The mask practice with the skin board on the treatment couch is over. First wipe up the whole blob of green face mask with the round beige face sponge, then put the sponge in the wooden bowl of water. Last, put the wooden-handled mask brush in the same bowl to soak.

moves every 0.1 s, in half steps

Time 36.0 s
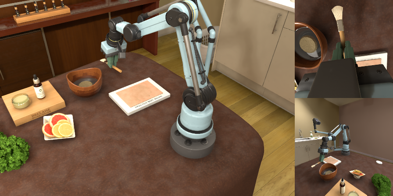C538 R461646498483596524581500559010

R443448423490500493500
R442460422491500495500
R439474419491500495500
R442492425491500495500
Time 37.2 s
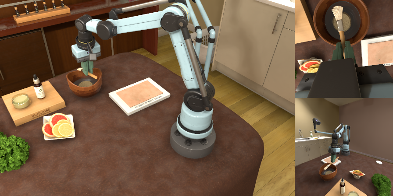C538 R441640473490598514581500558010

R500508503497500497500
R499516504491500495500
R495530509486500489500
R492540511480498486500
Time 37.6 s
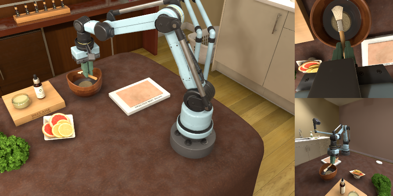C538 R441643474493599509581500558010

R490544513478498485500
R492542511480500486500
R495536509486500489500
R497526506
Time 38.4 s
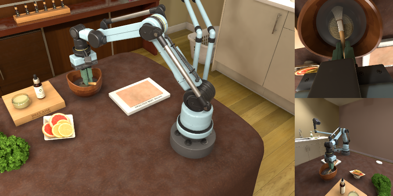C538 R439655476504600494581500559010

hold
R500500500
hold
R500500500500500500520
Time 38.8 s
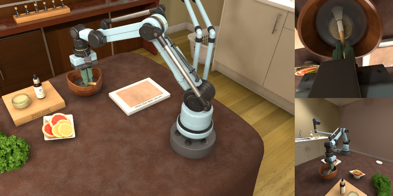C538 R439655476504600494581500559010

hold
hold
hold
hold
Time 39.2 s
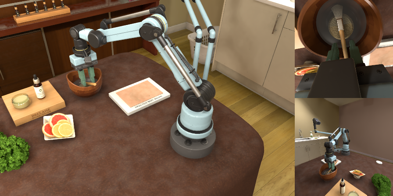C538 R439655476504600494581500559030

hold
R500496500501500501500
R500488500503500503500
R501472499507500504500
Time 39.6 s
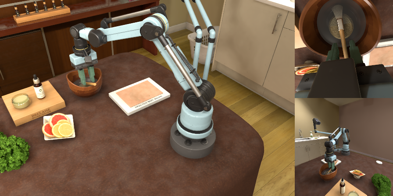C538 R439654476503600495581500559030

R504452499510500507500
R508434497514500511540
R515420493517500514540
R518418490519500512540
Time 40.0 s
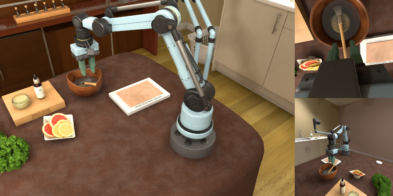C538 R441639475495600506581500559033

R518426490517500511540
R515444493513500510540
R511464494507500507539
R507482496504500504500
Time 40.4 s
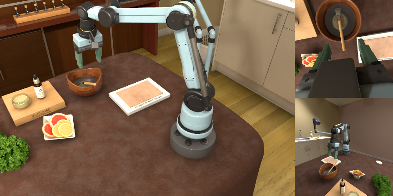C538 R444629474489598514581500559070

hold
R500498500
hold
hold
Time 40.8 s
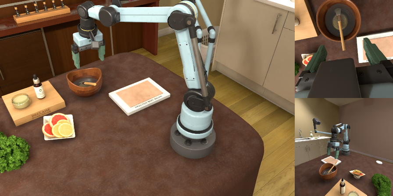C538 R444628474489598515581500559094

hold
hold
hold
hold
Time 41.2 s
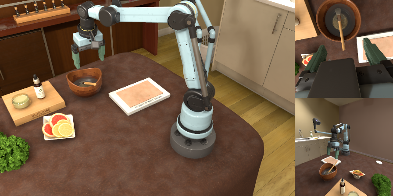C538 R444628474489598515581500559094

hold
hold
hold
hold
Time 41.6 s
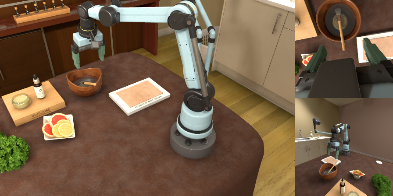C538 R444628474489598515581500559094

hold
hold
hold
hold
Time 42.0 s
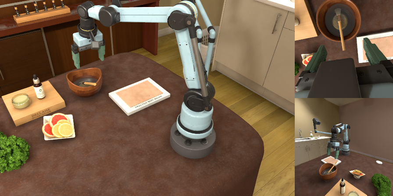C538 R444628474489598515581500559094

hold
hold
hold
hold
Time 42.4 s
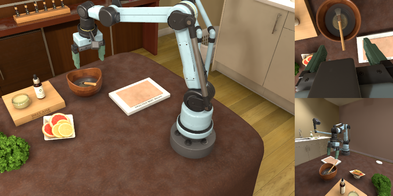C538 R444628474489598515581500559094

done
